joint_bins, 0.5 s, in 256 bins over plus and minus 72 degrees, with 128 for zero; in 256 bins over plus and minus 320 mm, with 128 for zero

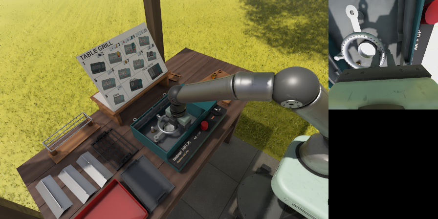R joints -46 45 -31 85 25 58 98, 572 255 78, 0 0 -100, -100 -1 0, 17. Torso joints 469. Base. Camera 258 635 775, 48 -46 -75, -74 -67 -7

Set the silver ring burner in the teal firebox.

128 130 129 128 129 127 128 1 128 128 128 128
